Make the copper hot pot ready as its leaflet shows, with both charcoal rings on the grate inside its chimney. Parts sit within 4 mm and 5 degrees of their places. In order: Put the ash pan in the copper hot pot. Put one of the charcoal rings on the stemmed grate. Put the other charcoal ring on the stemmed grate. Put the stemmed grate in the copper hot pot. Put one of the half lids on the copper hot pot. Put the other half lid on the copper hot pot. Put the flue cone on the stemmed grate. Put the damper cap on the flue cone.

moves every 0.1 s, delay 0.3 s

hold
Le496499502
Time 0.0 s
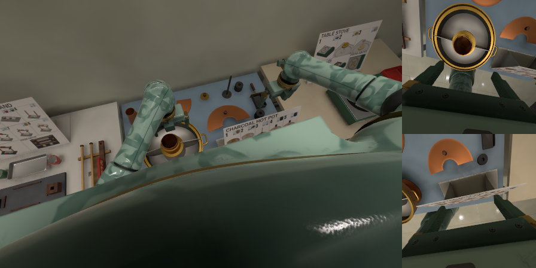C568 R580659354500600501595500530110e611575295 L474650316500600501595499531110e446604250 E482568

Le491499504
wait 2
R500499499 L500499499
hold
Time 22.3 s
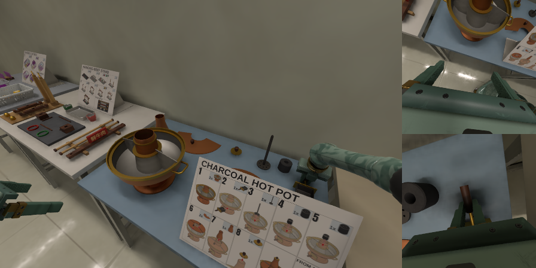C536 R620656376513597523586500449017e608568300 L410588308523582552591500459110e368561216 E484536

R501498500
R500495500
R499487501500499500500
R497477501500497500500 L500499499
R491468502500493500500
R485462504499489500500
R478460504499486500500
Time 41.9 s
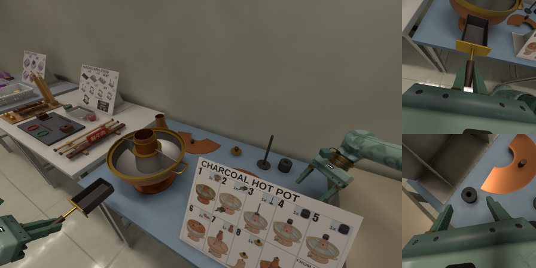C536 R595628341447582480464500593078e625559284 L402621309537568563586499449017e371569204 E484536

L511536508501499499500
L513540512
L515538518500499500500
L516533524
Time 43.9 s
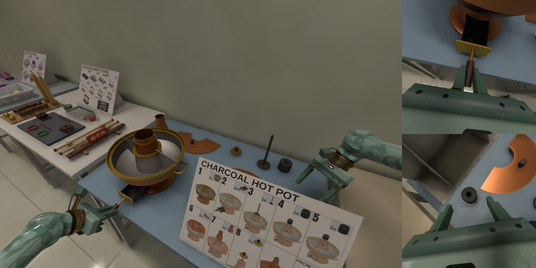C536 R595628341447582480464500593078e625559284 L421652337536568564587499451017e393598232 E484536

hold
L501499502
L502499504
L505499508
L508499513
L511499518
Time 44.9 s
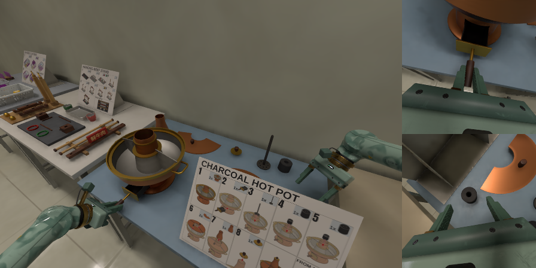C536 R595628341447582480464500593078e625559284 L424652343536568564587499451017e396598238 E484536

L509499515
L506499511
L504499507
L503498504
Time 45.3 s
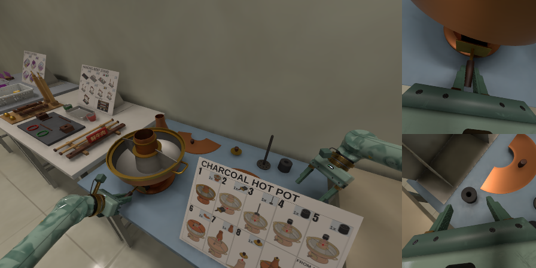C536 R595628341447582480464500593078e625559284 L429653352536568564587499451017e403598247 E484536

L501499502
L500499501
hold
hold
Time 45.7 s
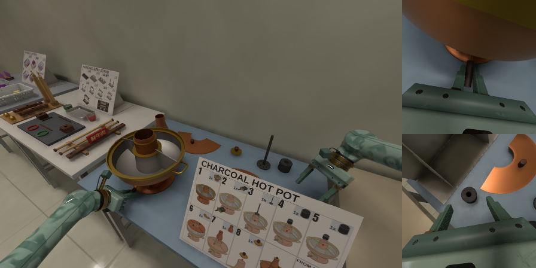C536 R595628341447582480464500593078e625559284 L431653356536568564587500451017e406598251 E484536

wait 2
L501500501
L501501501
L500502500501500500500
L500499499
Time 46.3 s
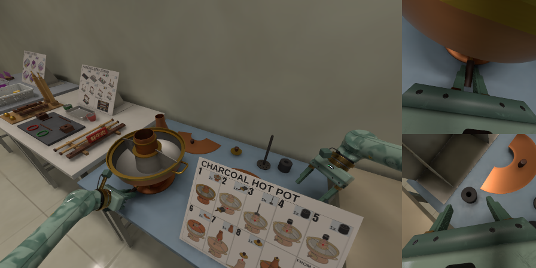C536 R595628341447582480464500593078e625559284 L431653356536568564587500451017e406597251 E484536

hold
hold
hold
L500499500
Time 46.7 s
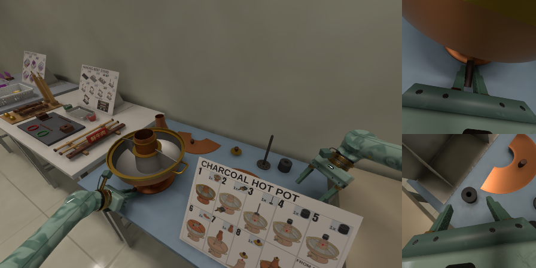C536 R595628341447582480464500593078e625559284 L432653357536567564587500451017e406598251 E484536

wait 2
L501499502
L502499503
L503499504
L502499504
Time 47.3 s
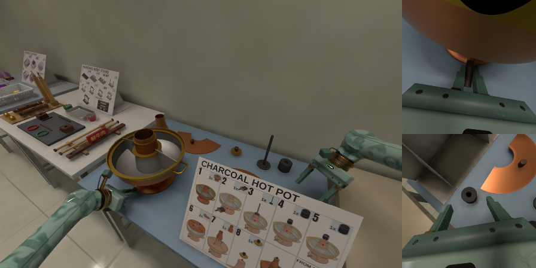C536 R595628341447582480464500593078e625559284 L432653357536568564587500451017e406598252 E484536

L500499499
hold
hold
hold
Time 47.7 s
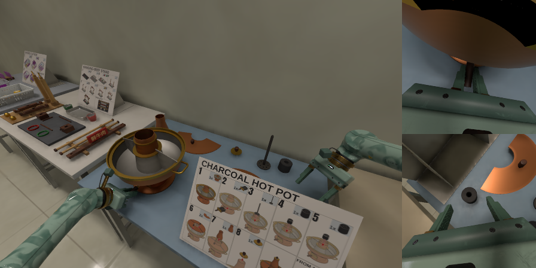C536 R595628341447582480464500593078e625559284 L432653358536568564587500451017e408597253 E484536

hold
hold
L500499501
L501499502
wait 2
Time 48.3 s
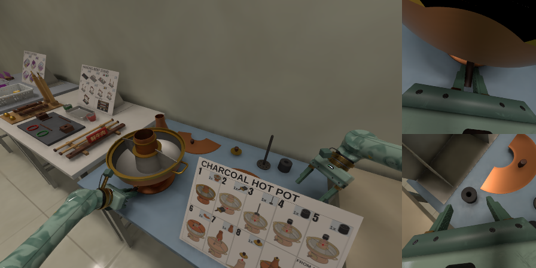C536 R595628341447582480464500593078e625559284 L432653357536568564587500451017e407597252 E484536

L500499500
hold
hold
hold
L500499500
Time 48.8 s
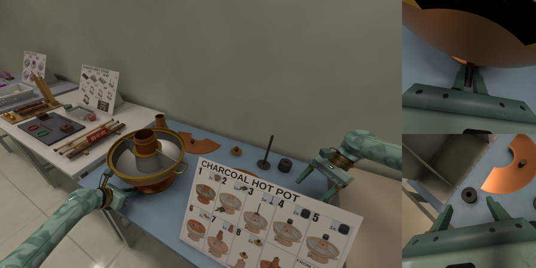C536 R595628341447582480464500593078e625559284 L432653358536568564587500451017e407597253 E484536

hold
hold
hold
L500499500500500500527
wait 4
L499499499
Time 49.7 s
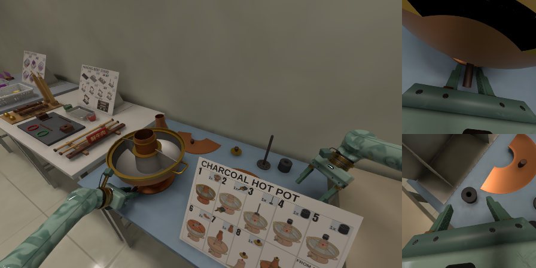C536 R595628341447582480464500593078e625559284 L432653358536568564587500451044e407597253 E484536

L498496497
L495491490
L492487484
L490486482
L491487484
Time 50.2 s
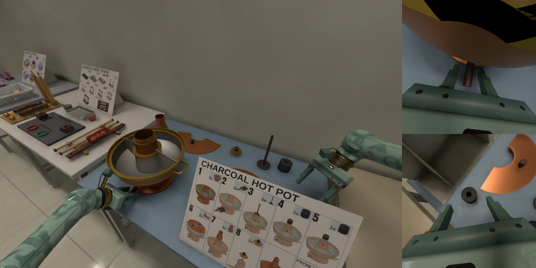C536 R595628341447582480464500593078e625559284 L432652357536568564587500451044e406597252 E484536

L495492490
L498495496501500499500
L499498498
L500500499500500500500
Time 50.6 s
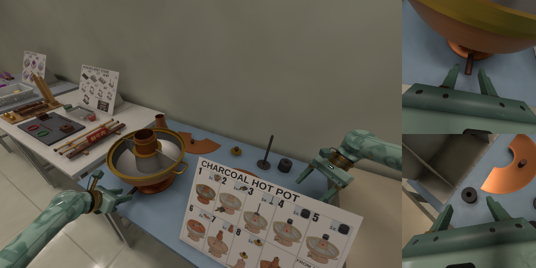C536 R595628341446582480464500593078e625559284 L428647350536568564587500451044e399597244 E484536

hold
hold
R498502499500500501500
R495505498499500502500 L500499499
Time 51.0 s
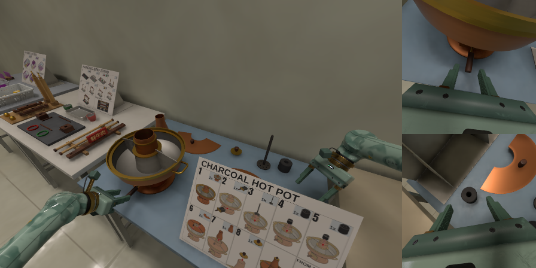C536 R595628341447582480464500593078e625559284 L427646349536568564587500451044e398597243 E484536

R489513495498500505500
R483521493497500507500
R480528492497500509500
R480531492497500509500
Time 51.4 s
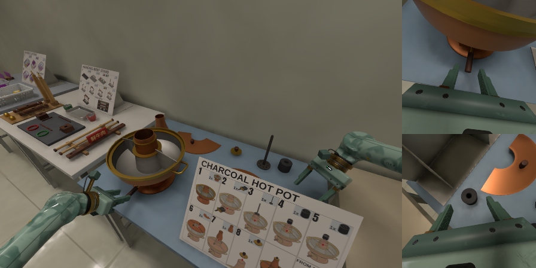C536 R593630341444580479464500593078e625560284 L427646349536568564587500451044e398597243 E484536

R484531493498500506500
R490527495
R494524496
R495520498e490517500
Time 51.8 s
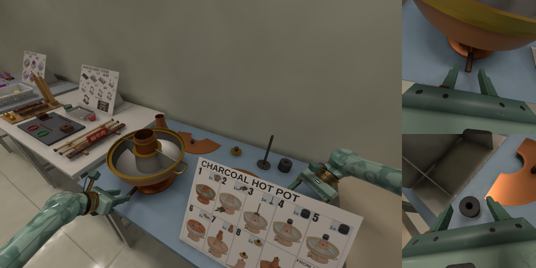C536 R584643337435571475464500593078e620569287 L427646349536568564587500451044e398597243 E484536

R497513499500501500500e493515498
R499506499e497508498
R500502500
R500500500
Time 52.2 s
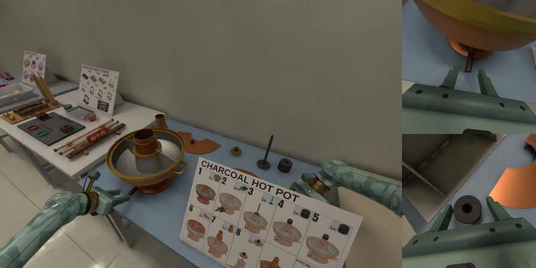C536 R582653336434571475464500593078e615577288 L427646349536568564587500451044e398597243 E484536

hold
R500499500500500500460
R500500499500500500460
R500500499500500500460
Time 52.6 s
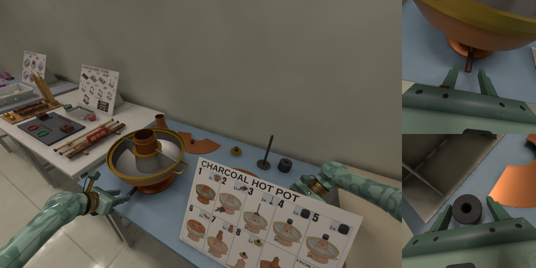C536 R582654336434571475465500594078e614579287 L427646349536568564587500451044e398597243 E484536

R500500500500500500490
R500500500500500500490
R500500500500500500490
hold
hold
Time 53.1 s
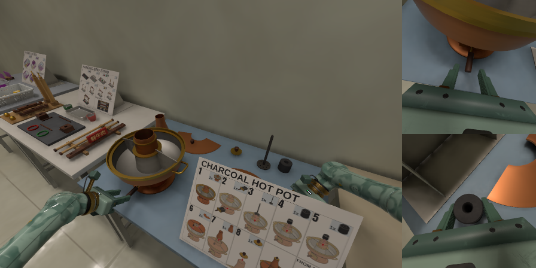C536 R582654336434571475465500594057e614579287 L427646349536568564587500451044e398597243 E484536

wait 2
R500497500 L499498499
R500493500 L499496498499499500500
R500484500 L497490495499498501500
R500476500 L494483491499496501500
R498470503501503499500 L492478488497495501500
R495468508501507497500 L492475487497495501500
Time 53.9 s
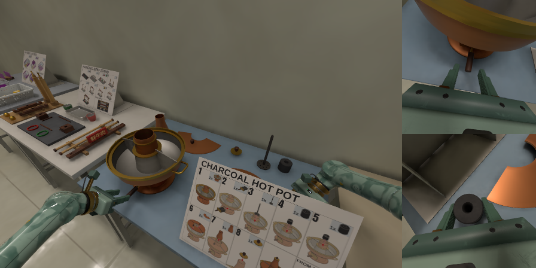C536 R582652336434571475465500594057e615578287 L427644348535568564588500452044e397597242 E484536

R493471514501511496500 L491474486497494501500
R491474519501514494500 L490474484497494501500
R491476521501516494500 L489474484497494502500
R492477521501517494500 L489475484496494501500
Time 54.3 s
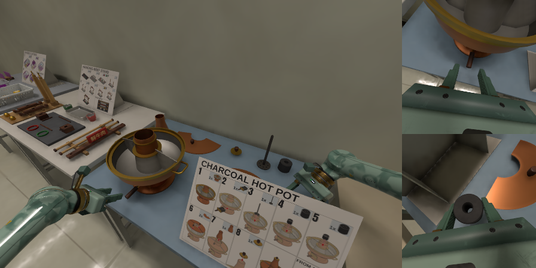C536 R580639339435573481472500596057e621570284 L423635343529571564591500459044e391594238 E484536

R493479521501517495500 L490475483496494501500
R494481521500518495500 L489476482497494501500
R494481522499518495500 L488477482497494501500
R494482522499518495500 L488477481496494501500
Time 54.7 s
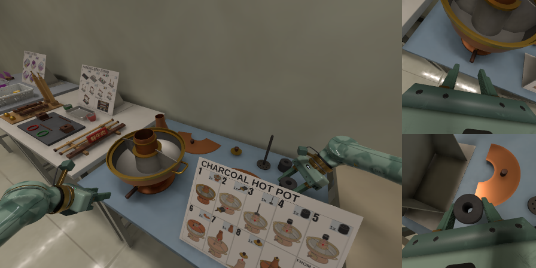C536 R576629348439579497496501600057e625563283 L419624336521575563595500469044e385589233 E484536

R495482522500518496500 L488477481496494501500
R495482521500518496500 L488478480496494500500
R496482519499518496500 L488478479496494500500
R497482516499518496500 L487479479496494500500
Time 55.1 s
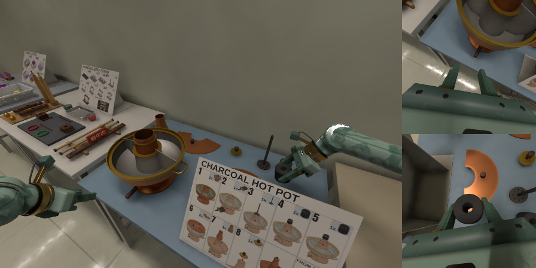C536 R574621358447584512524501597057e625560284 L413613327513578561598500478044e379583229 E484536

R498483512499518497500 L487479479496494500500
R499484509499518498500 L488479479496494500500
R500483508499518499500 L488479478496494500500
R500483507499518499500 L487479478496494500500
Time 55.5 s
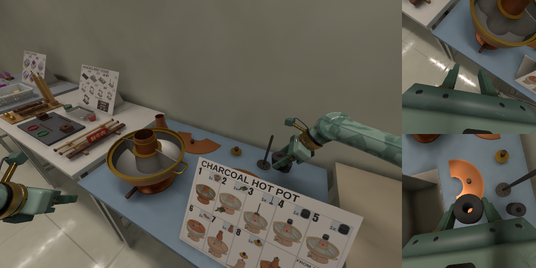C536 R572613366457587525550500586057e624558286 L408604318507582557599500488044e373575223 E484536

R501484506498518499500 L487479479496494500500
R501484506498518499500 L488479479496494500500
R500484506499518498500 L488478479496494500500
R500484505499518498500 L488478480497494500500
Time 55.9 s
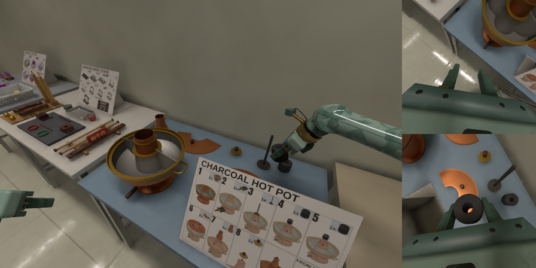C536 R572606369467588534572501569057e624556287 L402595309502585553600500497044e369565217 E484536

R500484505499518499500 L490481483497495499500
R501485505499517499500 L492484486497496499500
R501488504499513499500 L495489491
R500492503499509499500 L497494495499499500500
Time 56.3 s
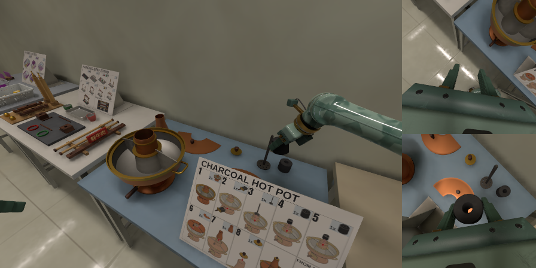C536 R572599372479590539589500546057e623555289 L397586300497587549600500507044e367556211 E484536

R500495501
R500498500500501500500
hold
hold
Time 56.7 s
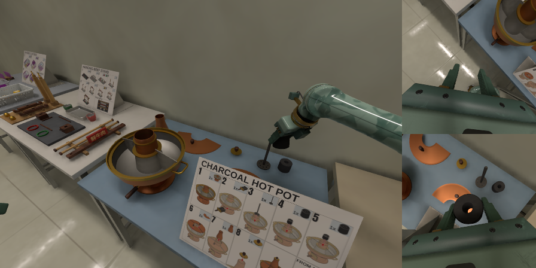C536 R572595374487590541595500530057e620554292 L395582297496588547600500510044e366552208 E484536

hold
Re501494500
Re502488500
Re502486500
Re501486501
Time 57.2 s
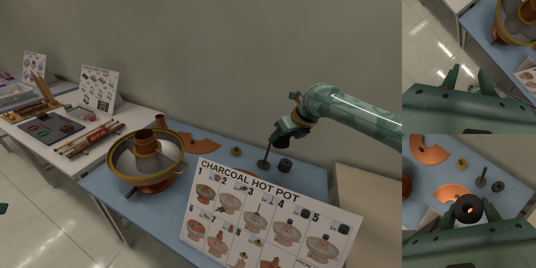C536 R572595374487590541596500530057e620554292 L395582297496588547600500510044e366552208 E484536

Re501485501
Re501487500
Re500488501
Re500488501
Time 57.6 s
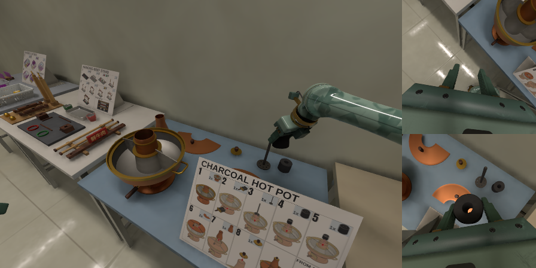C536 R572595374487590541596500530057e621548293 L395582297496588547600500510044e366552208 E484536

Re500488500
R500498500
Re499494501
hold
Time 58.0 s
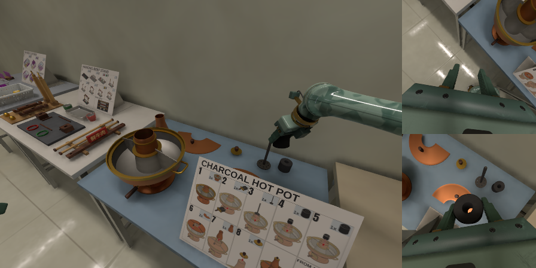C536 R573594374487590541596500529057e621542292 L395582296496588547600500510044e366552208 E484536

hold
hold
hold
hold
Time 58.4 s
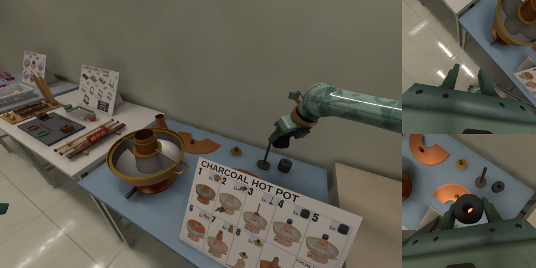C536 R572595374487590541596500530057e621540293 L395582297496588547600500510044e366552208 E484536

B503502498
B507504495
B510505493
B513507491
B516509488
B519510486
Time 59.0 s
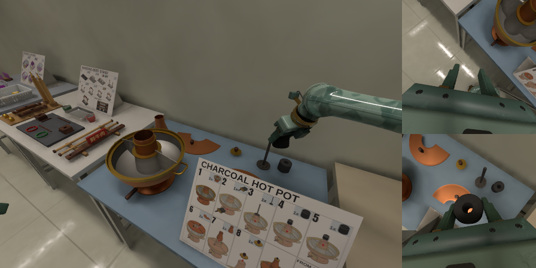C536 R572595374487590541596500530057e621540293 L395582297496588547600500510044e366552208 E484536

B521511484
B524513482
B525514482
B527515480
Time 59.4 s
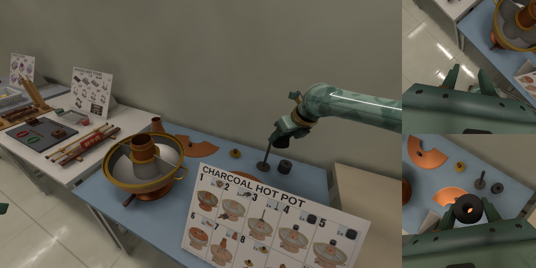C536 R572595374487590541596500530057e621540293 L395582297496588547600500510044e366552208 E484536

B528515479
B529515479
B529515479
B529515479
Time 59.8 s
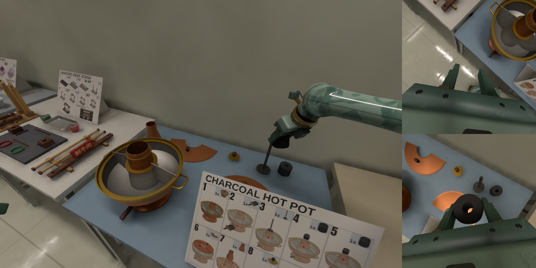C536 R572595374487590541596500530057e621540293 L395582297496588547600500510044e366552208 E484536

B528515480
B527515480
B526514481
B524513483
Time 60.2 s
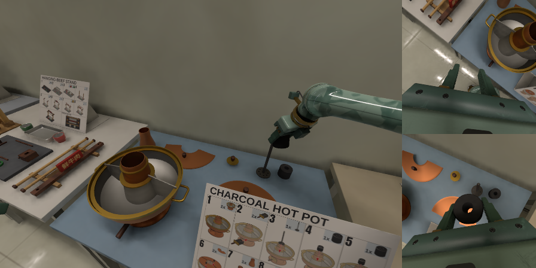C536 R572595374487590541596500530057e621540293 L395582297496588547600500510044e366552208 E484536

B522512484
B519510486
B516509488
B513507491
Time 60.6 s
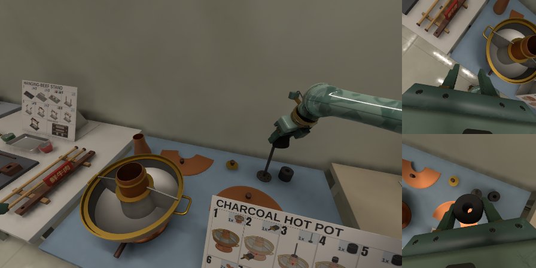C536 R572595374487590541596500530057e621540293 L395582297496588547600500510044e366552208 E484536

B510505493
B506504495
hold
hold
